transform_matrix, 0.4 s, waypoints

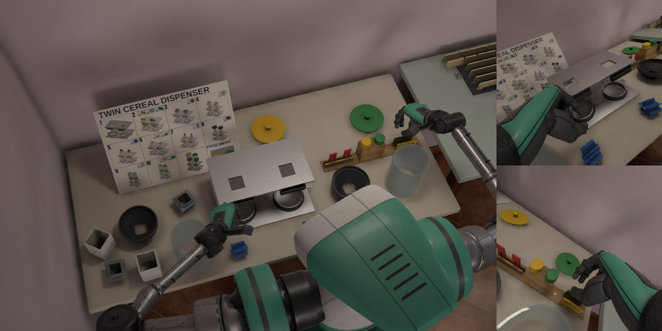R 551 -415 915, 10 16 -98, 99 8 12, 13, tips 15 33 124, 24 61 126, 6 61 125, -10 41 66, -21 39 60. L 389 161 902, 3 -39 -92, -98 17 -11, 7, tips 15 -31 124, 16 -63 126, 7 -43 74, -10 -40 66, -22 -39 60. Base. Camera -319 304 2464, 49 -12 -86, -27 -96 -2
right matrix: -0.101 0.990 0.103 0.551 0.983 0.083 0.163 -0.415 0.153 0.118 -0.981 0.915; gripper: 0.013; thumb: 0.015 0.033 0.124; index: 0.024 0.061 0.126; middle: 0.006 0.061 0.125; ring: -0.010 0.041 0.066; little: -0.021 0.039 0.060
left matrix: -0.203 -0.979 0.032 0.389 -0.903 0.175 -0.393 0.161 0.379 -0.109 -0.919 0.902; gripper: 0.007; thumb: 0.015 -0.031 0.124; index: 0.016 -0.063 0.126; middle: 0.007 -0.043 0.074; ring: -0.010 -0.040 0.066; little: -0.022 -0.039 0.060
base: 0.000 0.000 0.000

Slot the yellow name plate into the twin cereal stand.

right matrix: -0.033 0.989 0.142 0.558 0.985 0.008 0.173 -0.458 0.170 0.146 -0.975 0.859; gripper: 0.012; index: 0.024 0.060 0.126; middle: 0.006 0.061 0.126; ring: -0.010 0.041 0.067; little: -0.021 0.039 0.059
left matrix: -0.340 -0.940 -0.015 0.429 -0.930 0.338 -0.141 0.293 0.137 -0.034 -0.990 0.953; gripper: 0.008; index: 0.015 -0.063 0.125; little: -0.021 -0.039 0.060
